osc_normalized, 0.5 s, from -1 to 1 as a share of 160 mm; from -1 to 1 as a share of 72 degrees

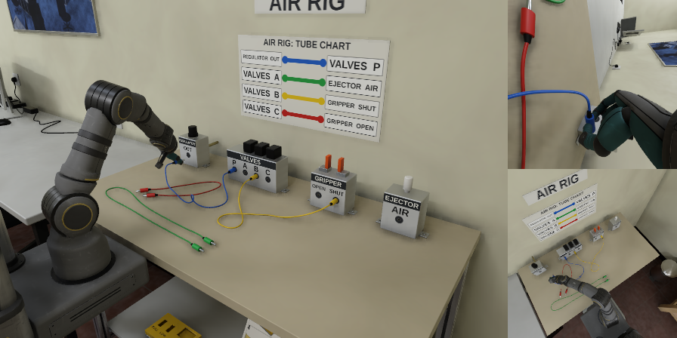R 558 202 71, 63 -11 -76, 17 99 0, 3, tips 16 27 91, 15 48 92, 5 38 53. Base. Camera -292 -836 602, 71 58 -40, 62 -78 -3

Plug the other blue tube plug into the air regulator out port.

[0.305, 0.347, -0.159, -0.001, 0.003, 0.110, 0.99, 0.000, 0.000, 0.000, 0.000, 0.000, 0.000, 0.000, 0.000, 0.000, 0.000, 0.000, 0.000]
